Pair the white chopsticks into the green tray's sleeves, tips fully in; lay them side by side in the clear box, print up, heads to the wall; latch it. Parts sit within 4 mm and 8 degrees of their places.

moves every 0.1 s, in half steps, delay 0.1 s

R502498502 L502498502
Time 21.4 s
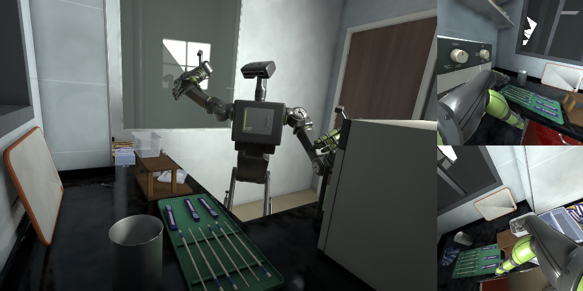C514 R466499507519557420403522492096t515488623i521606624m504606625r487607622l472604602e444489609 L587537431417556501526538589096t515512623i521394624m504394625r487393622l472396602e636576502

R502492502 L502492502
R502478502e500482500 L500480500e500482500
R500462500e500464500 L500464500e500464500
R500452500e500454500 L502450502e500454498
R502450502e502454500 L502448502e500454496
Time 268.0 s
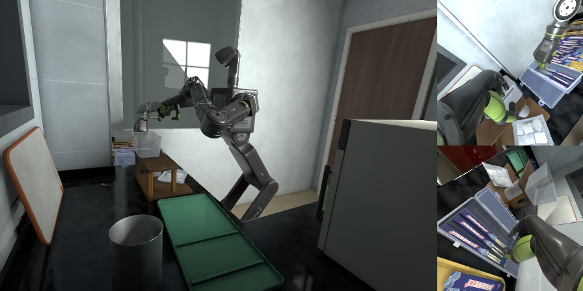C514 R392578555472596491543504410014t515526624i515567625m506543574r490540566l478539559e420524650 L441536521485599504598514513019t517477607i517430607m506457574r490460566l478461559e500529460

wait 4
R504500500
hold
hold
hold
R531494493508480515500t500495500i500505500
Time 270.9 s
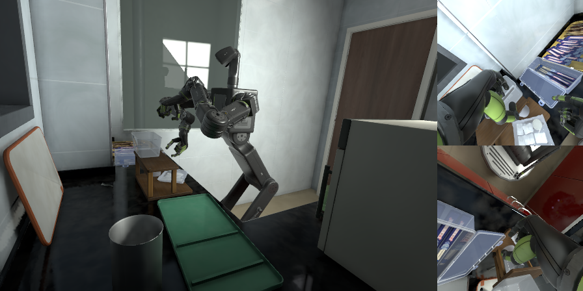C514 R440582542432545443560580492022t515521624i515572625m506543574r490540566l478539559e416524627 L442536520485599504598514513019t517477607i517430607m506457574r490460566l478461559e500529460

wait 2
R502516500
R504534500
R498538504
R488532503
R480526498
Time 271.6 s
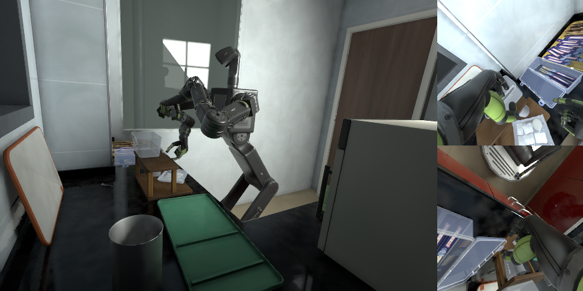C514 R439589542431545443560580492022t515521624i515572625m506543574r490540566l478539559e417528628 L442536520485599504598514513019t517477607i517430607m506457574r490460566l478461559e500529460

R471514493
R470498487500502500500
R474484483500510498500
R490462483498530496500
R505446485495548494500
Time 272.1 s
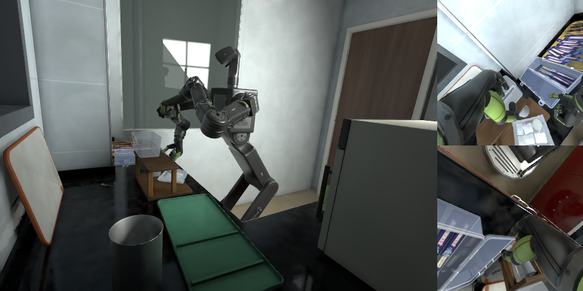C514 R432591540430546445560580490022t515521624i515572625m506543574r490540566l478539559e417527627 L441536521485599504598514513019t517477607i517430607m506457574r490460566l478461559e500529460

R509442491493556493500
R508444497493558489500e501494456
R500450504488558481500
R495456509486554477500
R489458513483552474500
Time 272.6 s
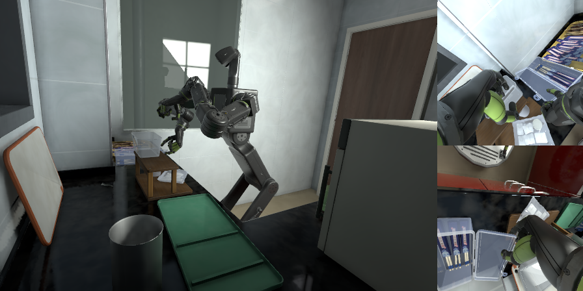C514 R433576539417554485554569451022t515521624i515572625m506543574r490540566l478539559e417527618 L442536520485599504598514513019t517477607i517430607m506457574r490460566l478461559e500529460

R484460516481550472500
R476462519481548470500
R470464519480544464500
R466468522481534456500
R462474524483524450500
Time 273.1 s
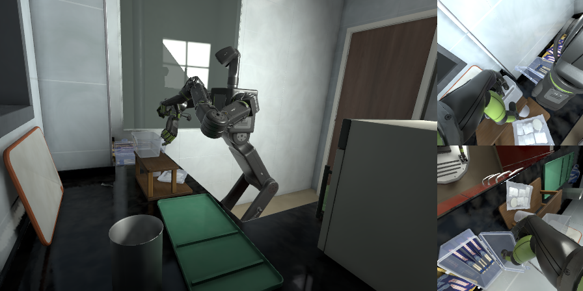C514 R427567544437578507543542420022t515521624i515572625m506543574r490540566l478539559e417527629 L442536520485599504598514513019t517477607i517430607m506457574r490460566l478461559e500529460

R461478526482518446500
R459484530480514446500
R454490541473510453500
R451494551464504462500
R448496564457502470500m500500502
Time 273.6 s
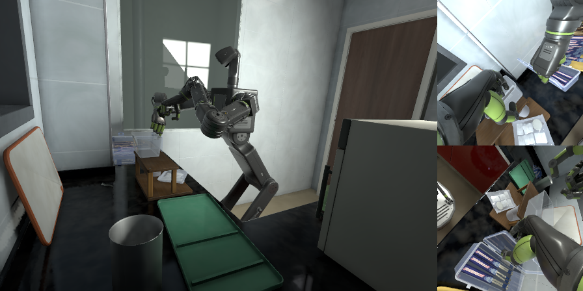C514 R419563551478598497543507410022t515521624i515573625m506543573r490540566l478539559e421530646 L442536520485599504598514513019t517477607i517430607m506457574r490460566l478461559e500529460

R457504569453500475500
R469516568458500480500
R476530563464502486500
R481544552470500487500 L506498499
R484552540475500489500
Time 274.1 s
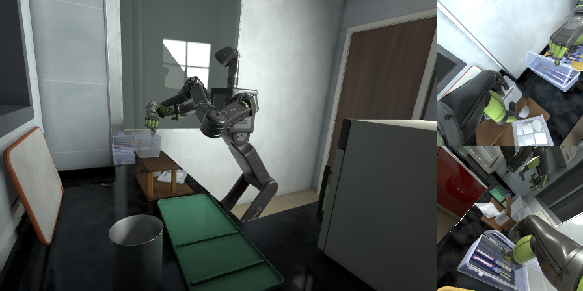C514 R408565568500591459538462416022t515521624i515573625m506543575r490540566l478539559e435538670 L441536521485599504598514513019t517477607i517430607m506457574r490460566l478461559e500529460

R489550525479500492500e523528508
R494542517485498494500
R497538510487498493500
R499536508487500495500
R502524504492500497500
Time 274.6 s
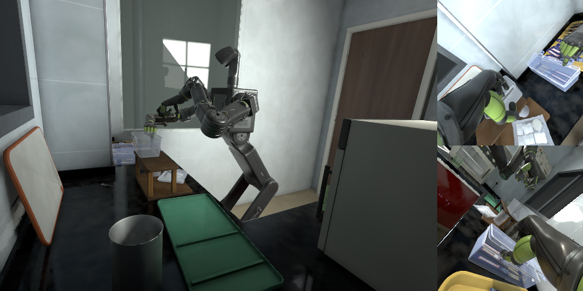C514 R405579575508581442534443425022t515521624i515573625m506543575r490540566l478539559e442547672 L441536521485599504598514513019t517477607i517430607m506457574r490460566l478461559e500529460

R502508502496500498500
R502502500
R502502500
R502502500498500498500
R502504500
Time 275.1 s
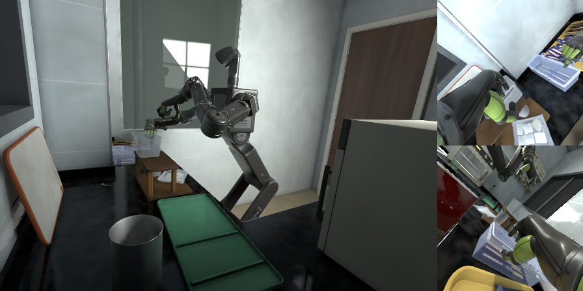C514 R405582575509579439533440427022t515521624i515573625m506543575r490540566l478539559e443549672 L441536521485599504598514513019t517477607i517430607m506457574r490460566l478461559e500529460

hold
R502502500
R504502500
R504504498
R502502498
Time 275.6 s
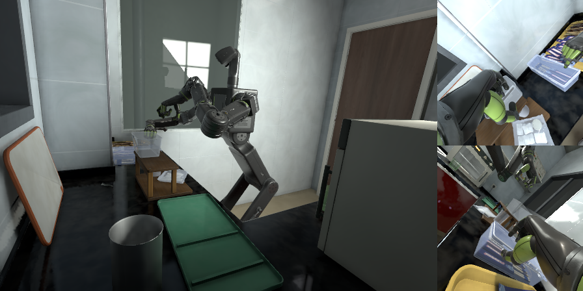C514 R405584575510578438533439428022t515521624i515573625m506543575r490540566l478539559e443550671 L441536521485599504598514513019t517477607i517430607m506457574r490460566l478461559e500529460

R500500502
R494492517
R491480527
R499464510509500505500
R510456481519500508500
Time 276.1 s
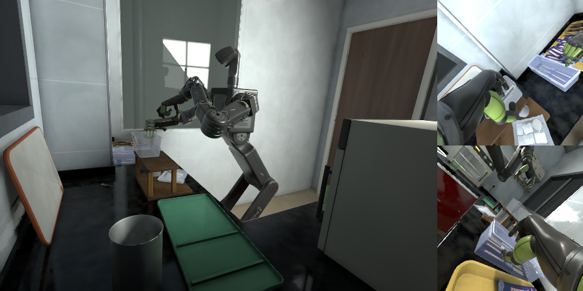C514 R403582579509578438533439428022t515521624i515573625m506543575r490540566l478539559e444549672 L441536521485599504598514513019t517477607i517430607m506457574r490460566l478461559e500529460

R518468462527500511500
R523486453532500513500e468470485
R523492451532500515500e465472477
R523492451532500517500e462478468
R525494449532500515500e462482460
